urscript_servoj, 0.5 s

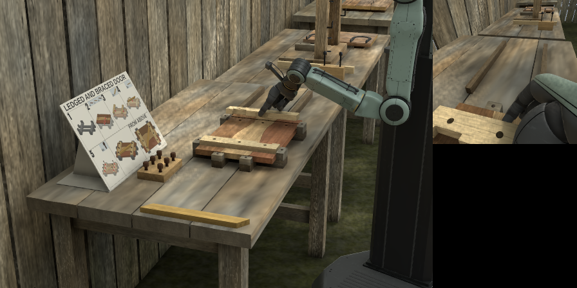R joints 67 -6 120 -34 -84 101, 161 -475 94, 28 -52 -81, -93 -34 -11, 27, tips 20 24 148, 19 87 150, 8 54 76, -13 52 68. Torso joints 670. Base. Camera 2073 911 870, -71 -60 -36, -64 77 -1
servoj([1.1701, -0.0960, 2.0944, -0.5862, -1.4680, 1.7652])
rq_move(195)
set_thumb([0.020, 0.024, 0.148])
set_index([0.019, 0.087, 0.150])
set_middle([0.008, 0.054, 0.076])
set_ring([-0.013, 0.052, 0.068])
set_torso([0.670])
set_base([0.000, 0.000, 0.0000])

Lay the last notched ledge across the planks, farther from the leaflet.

servoj([1.1625, -0.0969, 2.0748, -0.5989, -1.4676, 1.7842])
rq_move(229)
set_thumb([0.022, 0.050, 0.142])
set_index([0.023, 0.062, 0.144])
set_base([0.000, 0.000, 0.0005])
